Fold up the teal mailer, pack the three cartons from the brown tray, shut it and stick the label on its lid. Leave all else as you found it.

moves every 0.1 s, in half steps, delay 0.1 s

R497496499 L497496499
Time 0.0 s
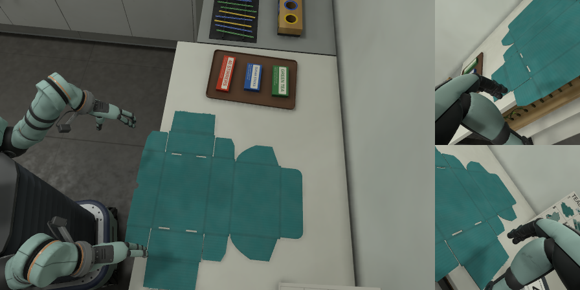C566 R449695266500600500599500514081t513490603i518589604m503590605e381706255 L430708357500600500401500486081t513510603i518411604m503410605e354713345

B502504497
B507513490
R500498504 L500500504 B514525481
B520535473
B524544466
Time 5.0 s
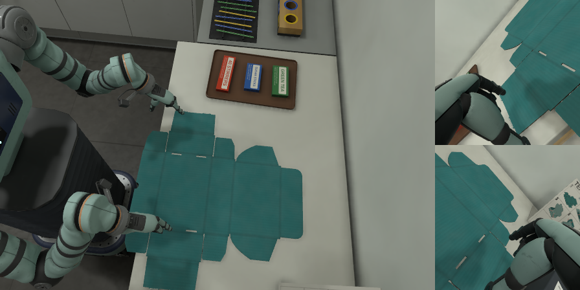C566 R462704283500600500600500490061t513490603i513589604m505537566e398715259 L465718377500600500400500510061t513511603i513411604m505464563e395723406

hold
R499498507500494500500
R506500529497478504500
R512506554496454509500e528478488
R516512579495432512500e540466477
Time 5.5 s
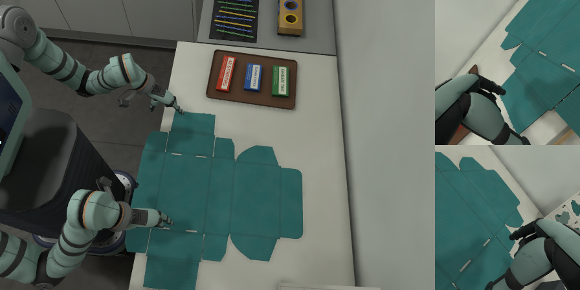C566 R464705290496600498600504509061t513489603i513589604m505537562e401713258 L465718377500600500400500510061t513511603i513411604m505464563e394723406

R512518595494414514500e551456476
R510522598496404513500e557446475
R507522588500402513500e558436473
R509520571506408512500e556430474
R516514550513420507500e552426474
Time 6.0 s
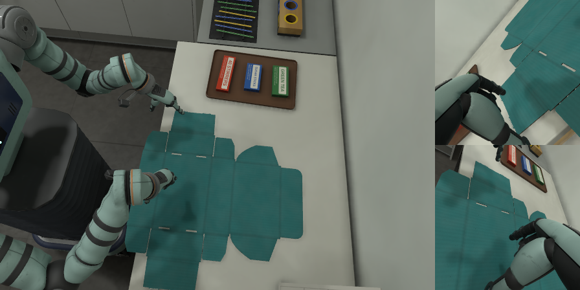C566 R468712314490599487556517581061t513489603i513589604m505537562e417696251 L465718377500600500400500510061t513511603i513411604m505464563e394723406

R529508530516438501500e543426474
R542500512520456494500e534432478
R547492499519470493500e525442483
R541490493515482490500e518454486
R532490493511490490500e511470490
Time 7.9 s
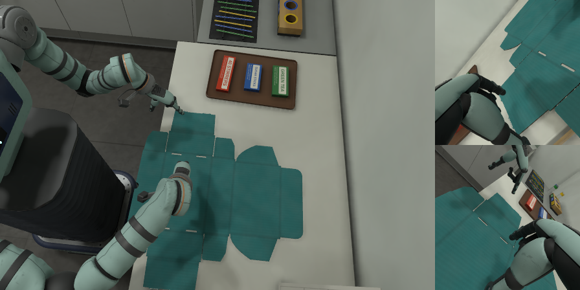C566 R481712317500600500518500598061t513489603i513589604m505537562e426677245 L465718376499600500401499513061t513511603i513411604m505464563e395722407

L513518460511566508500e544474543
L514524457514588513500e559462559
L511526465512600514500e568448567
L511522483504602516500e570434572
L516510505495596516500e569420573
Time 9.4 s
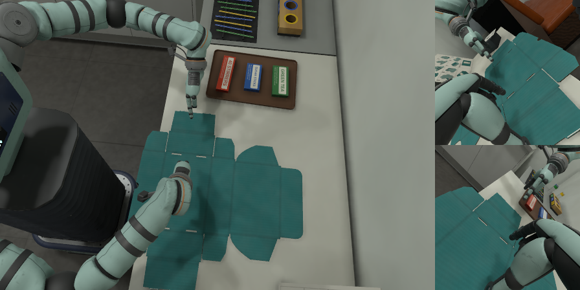C566 R481712317500600500518500598061t513489603i513589604m505537562e426677244 L486714381500599490501510599061t513511603i513411604m505464563e425680443

hold
hold
hold
L496496497
L496494497
hold
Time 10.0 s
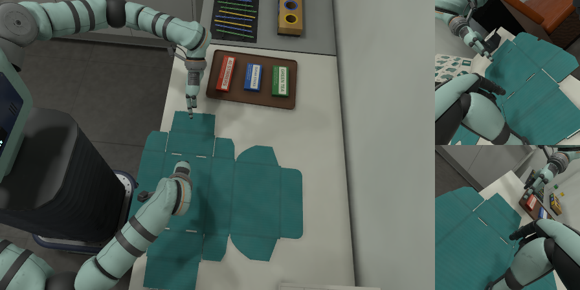C566 R481712317500600500518500598061t513489603i513589604m505537562e426677244 L485713381500599490501510599061t513511603i513411604m505464563e425680443

hold
R497526499 L497526499t500499500i500501500
R497556499 L497556499t500494501i500506501
R497564499 L497564499t500491499i500511497
R499558498 L497558499t500488495i500511495
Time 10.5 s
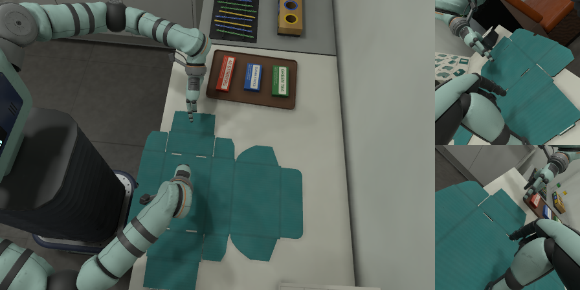C566 R481722317499600500518500598061t513489603i513589604m505537562e424682246 L485723381500599490501511599052t513505604i513418605m505464563e423685441

R497534499 L496532497t500493495i500506494
L497508499t500496495i500504494
Lt500495497i500502499
R497498499 Lt500487499i500512499m500500498
Lt500498498i500501500m500500499
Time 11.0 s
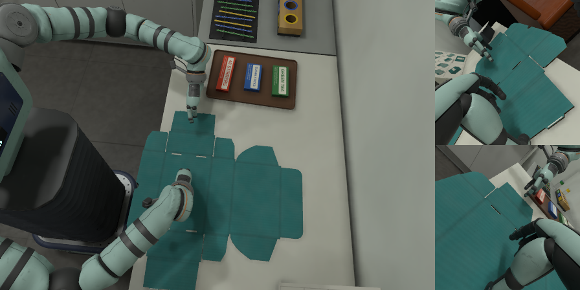C566 R481727317500600500518500598061t513489603i513589604m505537562e423685247 L485728381500599490501510599035t513493598i513428598m505464562e423687440

Lt500493499i500508498m500500498
R497504499 Lt501489498i501511497m500500497
R495518498 Lt500504498i500495498m500500501
R493526499 L495508498
R494526501 L493532499i499489500
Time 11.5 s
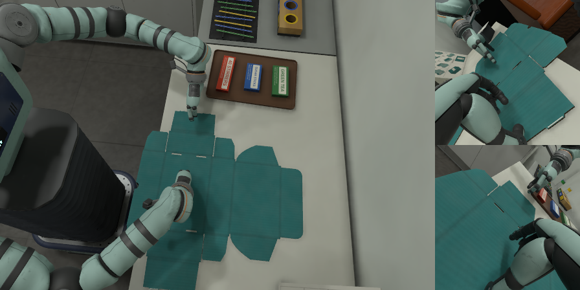C566 R480731317500600500518500598061t513489603i513589604m505537562e422687247 L485729381500599490501510599030t513490596i513431596m505464561e422688440

R496524500 L494542501
R497518499 L496534500
R497510499 L496520497
hold
R499508498 L499508498t500501501
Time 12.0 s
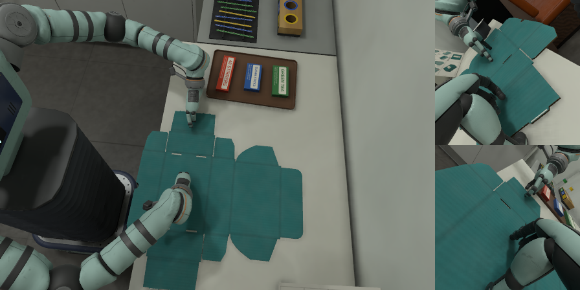C566 R480735317500600500519500598062t512489603i512589604m505537562e421689249 L484736381500599490501510599037t512494594i513427596m505464562e421691438

L501508497
hold
Rt501506502i500494502 L500506496t501501502
Rt501510500i500489499 L499502489
Rt501512497i500488497 L497502486
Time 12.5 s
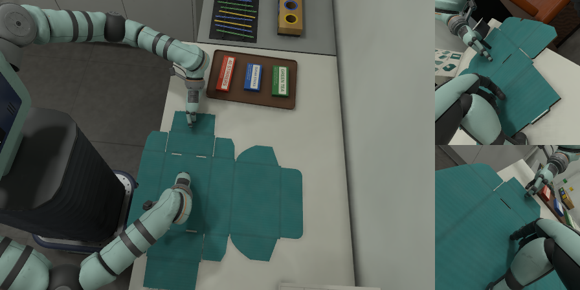C566 R480735317500600500519500598061t512489603i512589604m505537562e422689249 L484736380501600491501509600039t513496595i513427596m505464562e422691437

Rt501512496i501487495 L498504483
Rt501513496i501489495 L497502486
Rt500510495i500493495 L497500490t501498501
Rt500513499i500492499 L497498495
Rt501524497i502481497m500500497 L498496496t501497500
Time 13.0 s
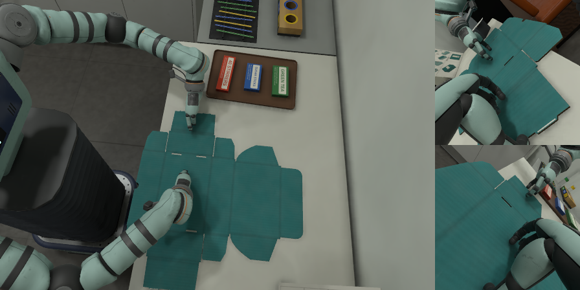C566 R480736317499600499519501598041t513502597i513573597m505537562e422689249 L484735378500600491501509600040t513497596i513427596m505464562e422691437

Rt502527495i503477494 L498490496
R497502499t501519496i502485495 L496478493t500496500
Rt499487499i498515501m500500502 L495468491
Rt499481501 L496464488t499499499
Rt499483501 L495462482t499501499
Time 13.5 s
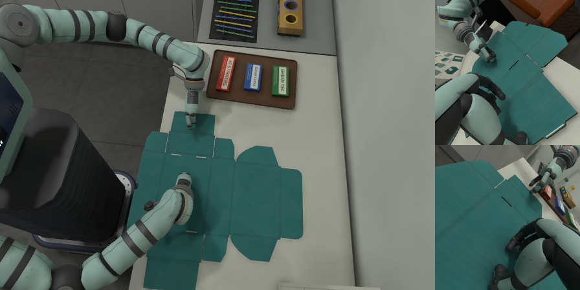C566 R480736317500600500518500598027t513512595i513567596m505537561e421689249 L484730376500599490501510599036t513493596i513427596m505464562e423689438

Rt500490500i499508501m500500501 L494462476
Rt500496500 L495464469t500501500
Ri500503500 L496466462
Rt500501500i500503500 L495474460
L494480458
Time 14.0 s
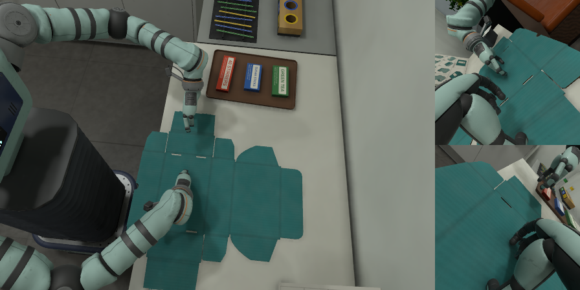C566 R480736317500600500518500598039t513504595i512574596m505537562e421689248 L483721367500599490501510599037t513495595i513427596m505464562e427686436

L503476467
Rt500501500 L522466482
R497484499t500501500 L533470476501500497500
R499458498500502500500 L535484451504500495500
R509450482501508497500i500499500 L535496433506500495500
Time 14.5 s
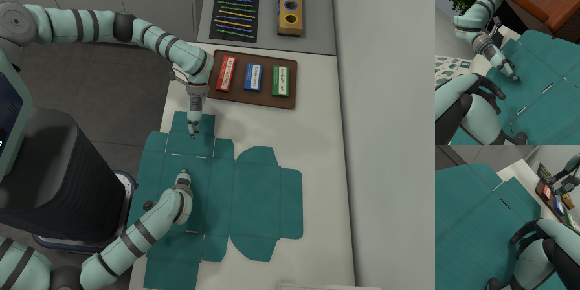C566 R480732317500600500519500598038t513505595i512576596m505537562e422687247 L490715358501600491502509600037t513495595i513427596m505464562e434682428

R519464454504516494500i500498500 L532502426507500492500
R527480434503522492500 L530504422506498490500
R533492429504526491500 L529506420506498490500
R537498427504526491500 L526516428506500490500
R536500425504526491500 L522534442504500491500
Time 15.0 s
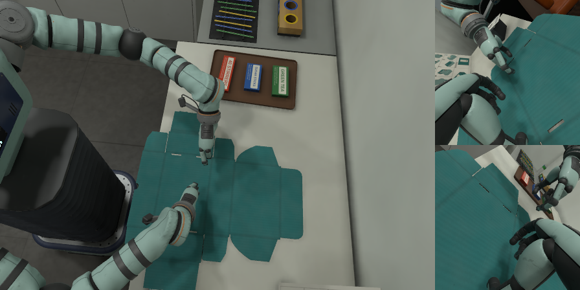C566 R489727300507600503539495592037t513505595i512574596m505537562e417685238 L499718337508600497502502600037t513495595i513427596m505464562e443681408

R536502425503528492500 L513546464504500494500
R535500428502528490500 L504554487
R535500428503528489500 L499542498
R535500428503528489500 L496518502
R533500432502526490500
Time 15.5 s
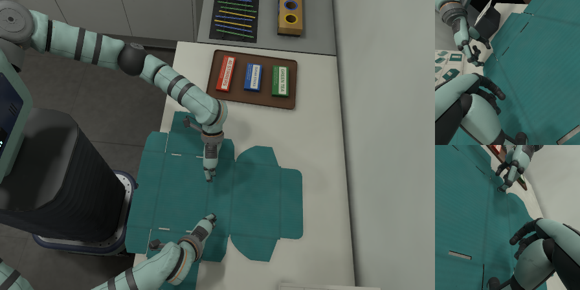C566 R500728279516599503561487578037t513505595i512574596m505537562e412686232 L501730332510599499502501600037t513495595i513427596m505464562e442684400

R529498438503522492500
R521498458502516495500
R509498482
R499498498499502498500
hold
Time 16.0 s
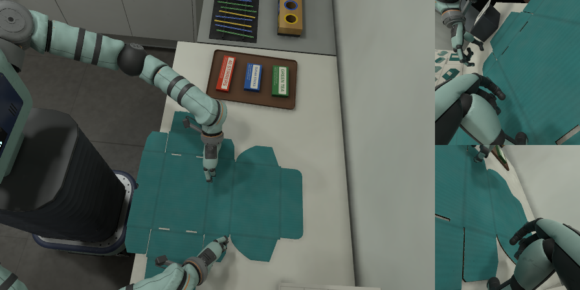C566 R505728269521598502570484570037t513505595i512574596m505537562e411686230 L501730332510599499502501600037t513495595i513427596m505464562e442684400

hold
hold
hold
R497496504 L497496504
hold
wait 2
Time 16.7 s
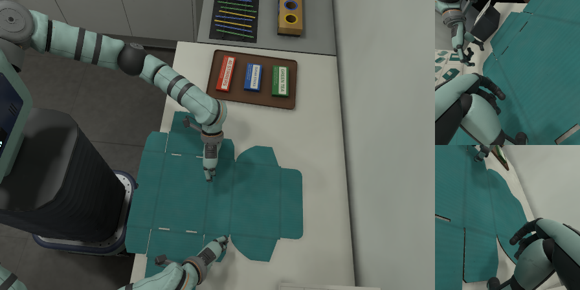C566 R505728270521598502570484570037t513505595i512574596m505537562e411686230 L501730332510599499502501600037t513495595i513427596m505464562e442684400

R498516501 L498516501
R499534498 L497534499500498500500
R499532498 L496534497
R499522503 L498524501
R497510508 L496512502
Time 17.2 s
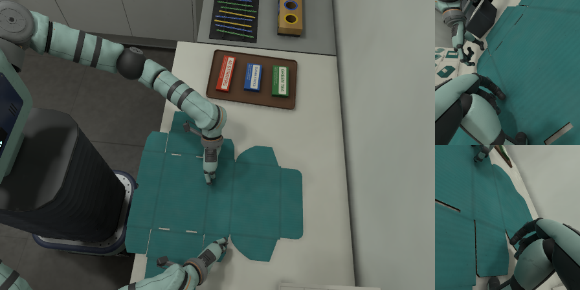C566 R505735269521598502570483570037t513505595i512574596m505537562e411689233 L501736332510599499501501600037t513495595i513426596m505464562e441687398

R497504513
R501502515
R504502516t502499501 Lt501501501i501500501
hold
Rt504501501
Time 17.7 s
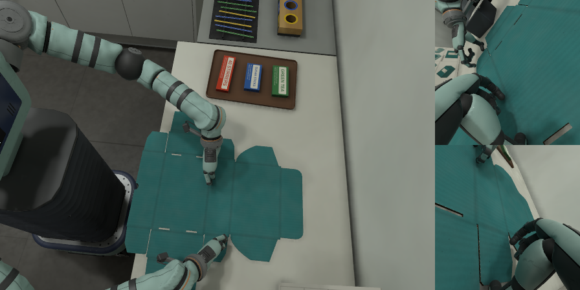C566 R505735271521598501570484570039t509503595i512574596m505537562e411689234 L501736332511599499501501600037t512495595i512427595m505464562e441686398

Rt505502500 Lt502500501i502500501
R501504506t506502500
hold
R500502509t507503500
R501500511
R501496511t508504500 Li501499501
R501492511 Lt501500502
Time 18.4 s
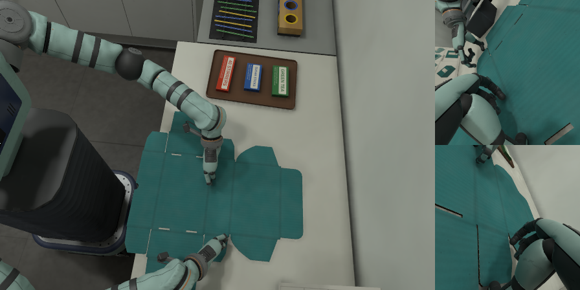C566 R505735272520598501569485570040t510503596i512574596m505537562e412689234 L501736332510599499501501600038t513495595i513427596m505464562e441686398

R500482513t509505499
R501472515504500498500 Li501499502
R501462520t509506498 Li501498501
R501456524504502498500t509506498 Lt501498501
R503454537t510507498 Lt501497501i500496501
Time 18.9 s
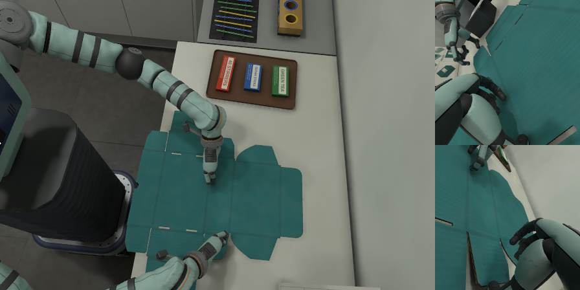C566 R505728274522598502569483570039t511503596i512574596m505537562e412687232 L501736332511599500501500600039t513497596i513428596m505464562e441686398

R504458552
R505476563t510507498 Lt501496500i500496501
R507496571504500498500t511506498 L498512501i500495501
R507516571512498492500t512506499 Lt502495500
R507532562520498483500
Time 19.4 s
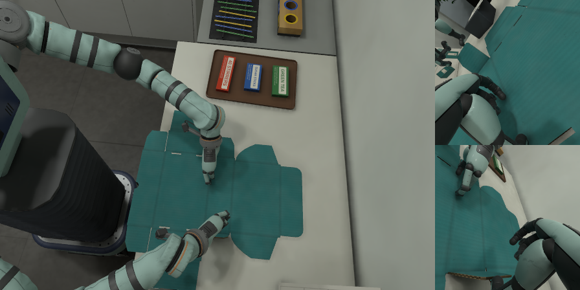C566 R506718289524597505568479571030t515513591i512574596m505537562e417685237 L500736332511599499501501600038t512495595i513426597m505464562e441686397

R504536543524498477500t508496503
R500514536528496472500t503494502 Li499499500
R493508530528496472500t502495502
R493514526528496472500t500495502
R496520522525496474500t499495502 Li498499500
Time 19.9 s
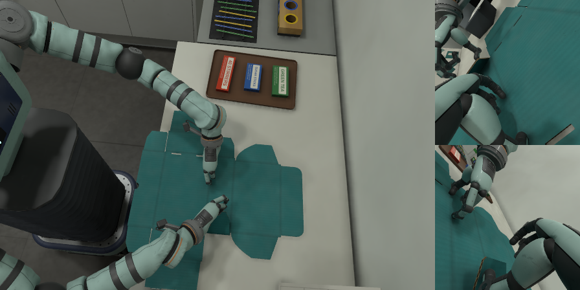C566 R506725299545585528557449564036t522507595i512574596m505537562e409698241 L501736332510599499501501600038t513495595i514425596m505464562e441687398

R497524517520496478500t497496501 Li498500500
R498516510513498486500t496498501
Rt494499500
Rt493500500
Rt492500500 Li499501501
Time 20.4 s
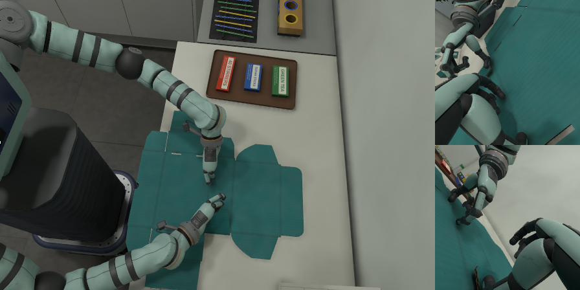C566 R506728302553576537550437560039t516504596i512574596m505537562e405705246 L501736332510599500501500600038t513495595i513425596m505464562e441686398

Rt493500499
Rt495500499
R502500499
Rt499500500
R502500499t501500500 Li499501500
